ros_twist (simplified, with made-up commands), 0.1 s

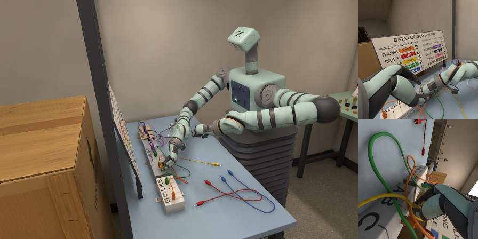R 593 157 883, 80 2 -60, 0 100 3, 0, tips 10 34 103, 13 52 106, 6 38 52. L 440 243 1059, 0 -64 -77, -94 25 -21, 17, tips 13 -19 104, 12 -60 105, 5 -36 63. Base. Camera 771 1085 1535, -26 -88 -40, -95 30 -5

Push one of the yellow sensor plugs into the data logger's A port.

right_twist: {linear: {x: 0.000, y: -0.003, z: -0.005}, angular: {x: 0.00, y: 0.00, z: 0.00}}
right_gripper: {position: 0.000}
right_thumb: {thumb_x: 0.000, thumb_y: 0.000, thumb_z: 0.000}
right_index: {index_x: 0.000, index_y: 0.000, index_z: 0.000}
right_middle: {middle_x: 0.000, middle_y: 0.000, middle_z: 0.000}
left_twist: {linear: {x: 0.000, y: 0.000, z: 0.000}, angular: {x: 0.00, y: 0.00, z: 0.00}}
left_gripper: {position: 0.017}
left_thumb: {thumb_x: 0.000, thumb_y: 0.000, thumb_z: 0.000}
left_index: {index_x: 0.000, index_y: 0.000, index_z: 0.000}
left_middle: {middle_x: 0.000, middle_y: 0.000, middle_z: 0.000}
cmd_vel: {linear: {x: 0.000, y: 0.000}, angular: {z: 0.00}}
